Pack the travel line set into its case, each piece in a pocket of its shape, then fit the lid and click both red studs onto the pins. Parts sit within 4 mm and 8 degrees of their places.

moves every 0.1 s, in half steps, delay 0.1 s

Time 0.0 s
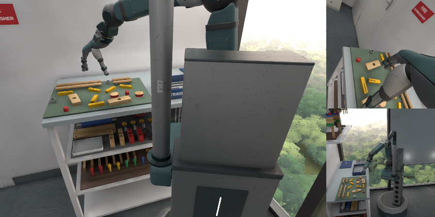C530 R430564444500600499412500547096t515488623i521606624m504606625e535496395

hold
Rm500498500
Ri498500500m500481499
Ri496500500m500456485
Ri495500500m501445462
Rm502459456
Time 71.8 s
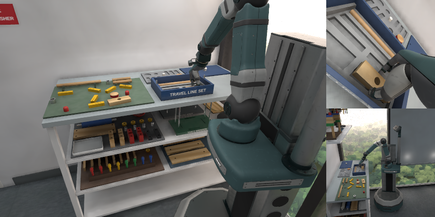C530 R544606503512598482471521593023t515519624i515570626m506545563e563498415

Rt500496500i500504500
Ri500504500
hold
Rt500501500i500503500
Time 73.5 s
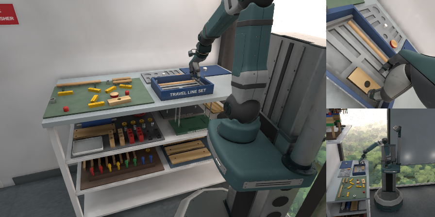C530 R543593503512598483470520593036t515512625i515582626m506543574e564497409

R415470477509480503500
R399488474511476506500
R394496470511476506500
R392500469510476508500
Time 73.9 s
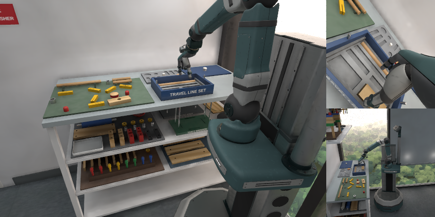C530 R525587498512599492455513589054t515500624i515594626m506543574e564496403

R390502469510476508500
R390504469510476508500
R390504469508478509500
R391502467508478509500
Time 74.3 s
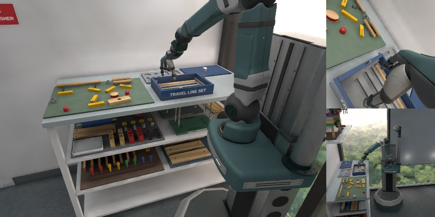C530 R503587493507600501439504579054t515499624i515594626m506543574e563496404

R391502467509478511500
R391502467509480511500
R390504469507480511500
R390504469507482511500
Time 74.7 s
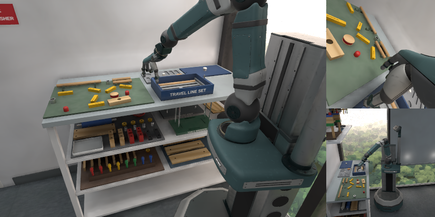C530 R480587487500600507428495569054t515499624i515594626m506543574e558497407

R393504467506482513500
R395502468506484513500
R393504467506484513500
R392506469504486512500
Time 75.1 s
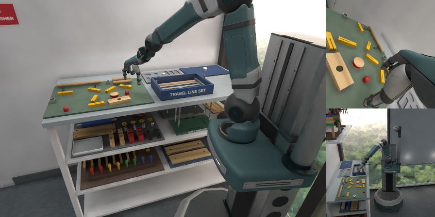C530 R458588481491599511420486559054t515499624i515594626m506543574e550498412

R394510470504486512500
R396516471504486512500
R398520469504488514500
R402526471504490514500
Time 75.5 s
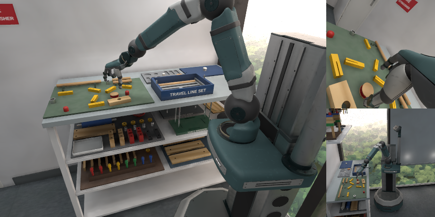C530 R435590475482597513416478549054t515499624i515594626m506543574e538502416

R408530473504490512500
R425528478503492510500
R446522484502494507500
R472512490
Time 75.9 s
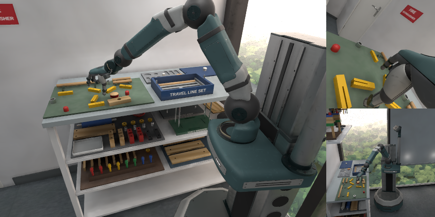C530 R417596470474596514415471543054t515499624i515594626m506543574e526509419

hold
R499500497499500502500
hold
R500506500
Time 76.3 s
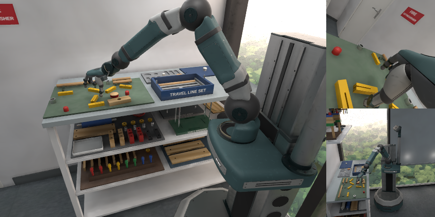C530 R415596469473595514415469543054t515499624i515594626m506543574e523510419

R500524500
R501542498
R506536487
R513520475500496500500
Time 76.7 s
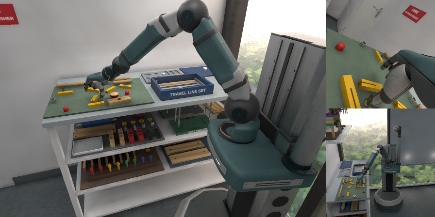C530 R415603469473595513415470543054t515499624i515594626m506543574e521512420

R516508465502496501500
R513500462500494500500
R509480469
R505464479501494496500
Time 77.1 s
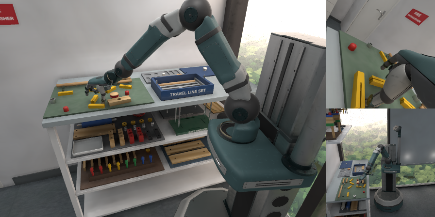C530 R418604461472595513413469539054t515499624i515594626m506543574e523510418

R503470480503488484500
R502486475507482475500
R503500473506480470500
R503504473507478468500
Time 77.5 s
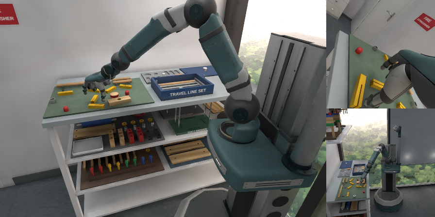C530 R419599457483598514407480530054t515499624i515594626m506543574e526508415

R503508473506476470500
R504506476505478474500
R503504484503486484500
R500502494
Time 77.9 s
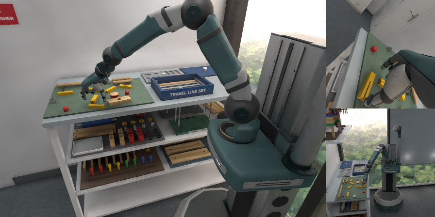C530 R421600452501598518401499514054t515499624i515594626m506543574e524509414

hold
hold
R502516501504494499500
R503532503511488498500
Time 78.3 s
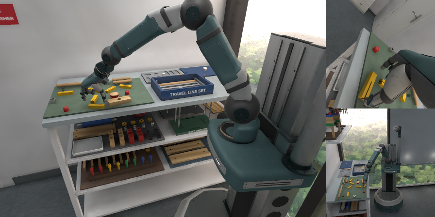C530 R421601451502598519401499512054t515499624i515594626m506543574e523509414

R503536503509490499500
R502528501504496499500
R502516501
hold
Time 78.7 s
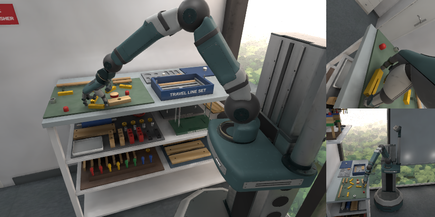C530 R421607452501597524400500506054t515499624i515594626m506543574e521510415

hold
Rt500505500i500496500
R500500500500500500500
Rt500505500i500496500
Rt500505500i500496500
Rt500505500i500496500
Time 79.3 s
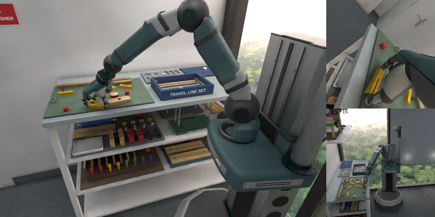C530 R422608452501597524400500506046t515505624i515590626m506543574e521511415

Rt500501500i500499500
Rt500505500i500496500m500500498
Rm500500497
Rt500506500i500495500m500500497
Ri500494500m500500497
Rm500500497
Rm500500497
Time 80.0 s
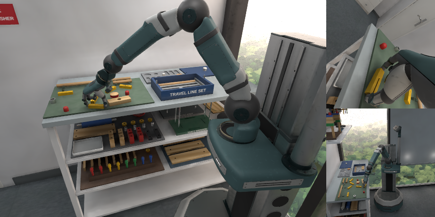C530 R422608452501597524400500506045t515506624i515589625m506543571e521511415

hold
R500498500m500501498
R500488500
R500474500
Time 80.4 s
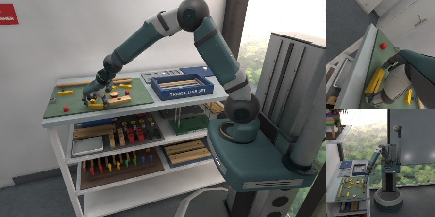C530 R422607452501597524400500506045t515506624i515589625m506544567e521511415

R500464500
R498462499
R500474500
hold
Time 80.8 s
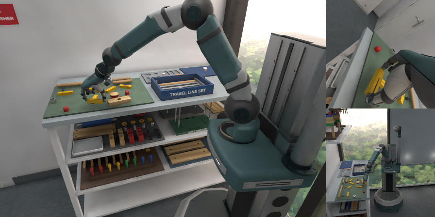C530 R421600452501597524400500506046t515506624i515589625m506544567e523509414

hold
hold
R519486525500508500500t500508500i501493500m500500499
R539470552497514501500t500509500i501492500m500500498
R555458568497520501500t500510500m500500497
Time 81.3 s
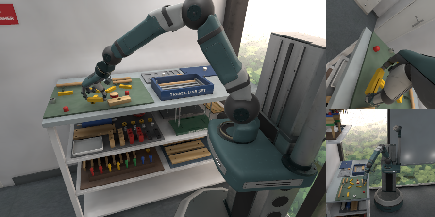C530 R423599454502597523400500508045t515506624i515589625m506544566e525508414

R563458576498522499500
R565462582496524499500
R568470587496524501500
R569478589497526501500
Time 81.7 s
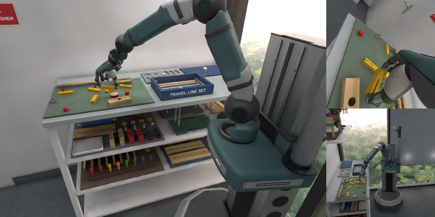C530 R436590470505598520403500524045t515506624i515589625m506544564e534504416

R571486590497526501500
R573492590497526501500
R573498590497526501500
R572500592497526501500
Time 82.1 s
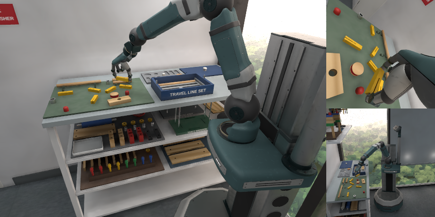C530 R450587488507598516409499543045t514506624i515589625m506544564e539503419

R572500592497526501500
R573500590497526501500
R575500589497524501500
R574500591499524502500
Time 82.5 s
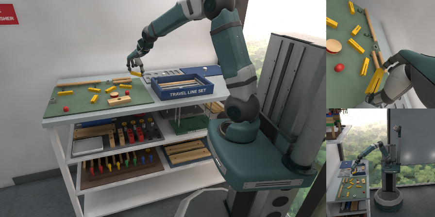C530 R465587507509599512420500560045t514506624i515589625m506544564e542504425

R573500590499524502500
R573500589497524501500t502509500i500491500m500501499
R575500589497524501500
R575500589499524502500
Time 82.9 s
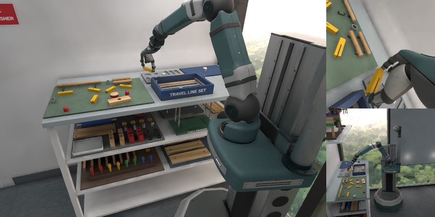C530 R481587526510599509432500574045t515506624i515589625m506545563e544506433

R573498589499524502500
R573498589499522502500
R573500589499522502500
R574504587499522502500
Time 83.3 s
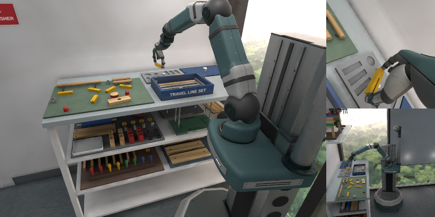C530 R496586545509599505446500584046t516506624i515588625m506545563e546511442

R574508587499520502500
R572520586501520503500
R567532582501518503500t499509500
R562548572499516502500
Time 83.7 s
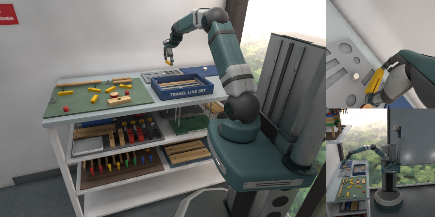C530 R511589564507600503460500592046t516506624i515588625m506545563e548520455

R553558562499514502500
R539556545501510503500
R528546531502506501500
R516532516
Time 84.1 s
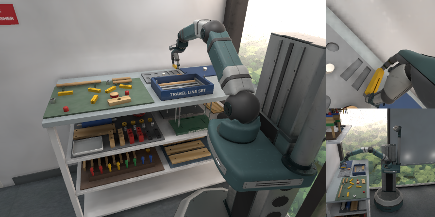C530 R522600578506600501470501595046t515506624i515588625m506545563e551531466

R506526506500502500500
R502514501
hold
hold
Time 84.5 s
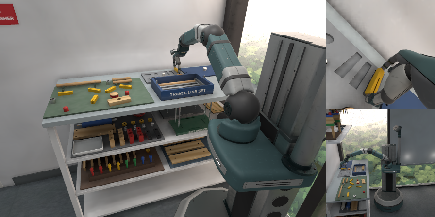C530 R524606580506600501472501596046t515506624i515588625m506545563e551535468

hold
R501502498
R501506498
R500508500
R502506501
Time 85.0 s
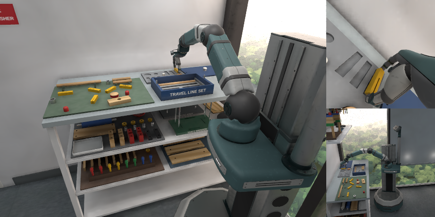C530 R524606580506600501472500596046t515506624i515588625m506545563e551535468

R504502501
hold
hold
hold
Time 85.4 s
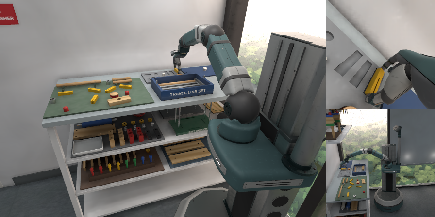C530 R525607580506600501472501596046t515506624i515589625m506545563e551535468

Rt500505500i500496500
Rt499500500i500499500
Rt500498500i500502500
Rt500496500i500504500
Ri500503500
Rm500500501
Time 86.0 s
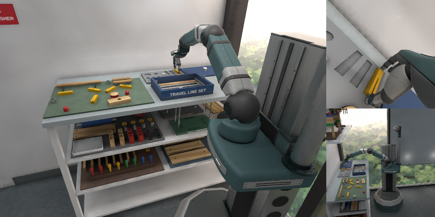C530 R525607580506600501472501596050t515503624i515592625m506545563e551535468

Rm500499505
Rm500498507
R500492500i500499500m500498508
R500480500m500500506
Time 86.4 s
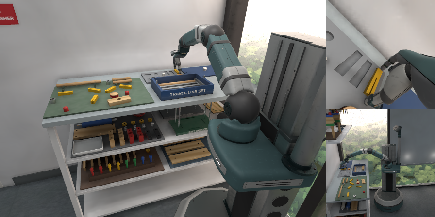C530 R525607580506600501472501596051t515502624i515593625m506543568e551535468

R501468498m500500504
R501458498
R500464500
R500482500m500500501
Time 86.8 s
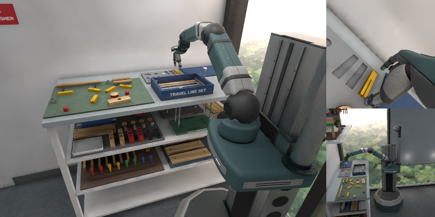C530 R525600580506600501472500596050t515502624i515592625m506543574e551533467

R500498500
hold
hold
R476486479503492497500t500497500i500502500
R449472457504482495500
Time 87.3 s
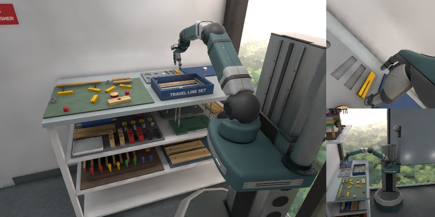C530 R524599579506600501471500596050t515502624i515592625m506543574e551533467

R433462441504478493500
R425464434504476493500
R418470430504472493500
R415476426505472491500
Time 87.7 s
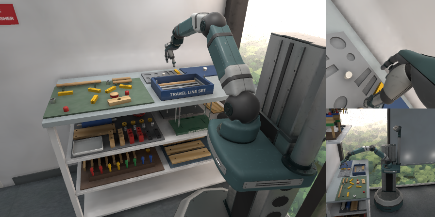C530 R510591567510599507455498589054t515499624i515594625m506543574e548523458

R415486426505470491500
R415492426505470491500
R413498426504470493500
R413500426506470494500
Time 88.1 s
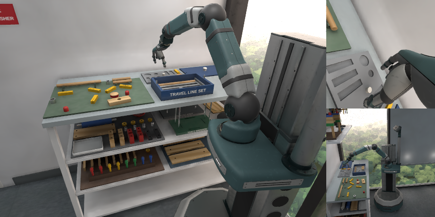C530 R492588551514598514435498576054t515499624i515594625m506543574e543515447

R413500426506470494500
R414500424506470494500
R414500424506470494500
R414502424506470494500
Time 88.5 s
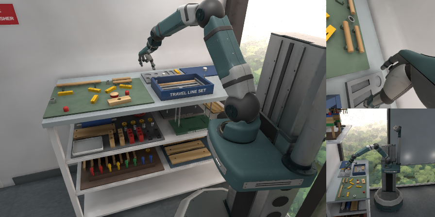C530 R474588535515596523420498559054t515499624i515594625m506543574e539512440

R414510424508468494500
R416520425508470494500
R422534431508472496500
R430544438508474496500
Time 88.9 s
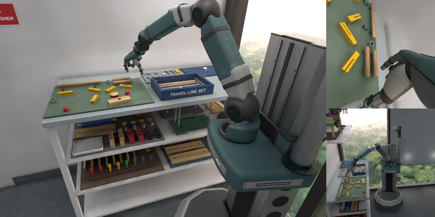C530 R456591520513594532408499539054t515499624i515594625m506543574e534511434

R447546452505480498500
R463538466503488499500
R481522481
R492506491500498500500
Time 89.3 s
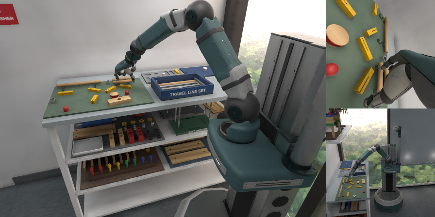C530 R446600511510592537404500527054t515499624i515594625m506543574e529513433

hold
hold
R500516500
R500532500
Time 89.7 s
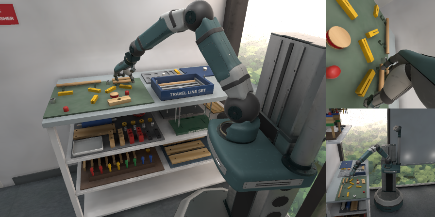C530 R446601510510592537404500527054t515499624i515594625m506543574e528513433

R498536499500498500500
R500530500
R500516500
R500504500500500500500
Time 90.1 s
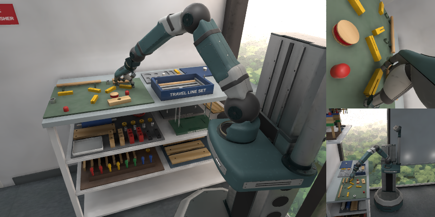C530 R446608510510592538403500526054t515499624i515594625m506543574e526515434

R500500500
Rt500506500i500493500
hold
Ri500493500
Rt501501500i501498500
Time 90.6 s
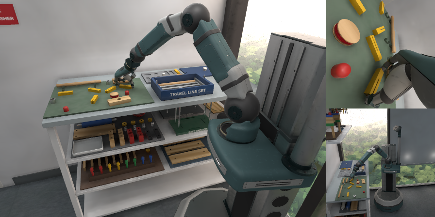C530 R446608511510592538403500526047t515503624i515588625m506543574e526515434

Rt501505501i501494501m500500499
Rt500506501i500493501m500500497
Rt500507500
Ri500494500m500500497
Rt500506500m500500497
Rm500500497
hold
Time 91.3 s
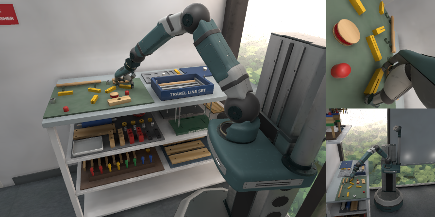C530 R446608511510592538403500526046t515504624i515587625m506543570e526515434

R500500500499502502500m500500497
R500500500490512503500
R498502499481522506500
R498502499478528509500
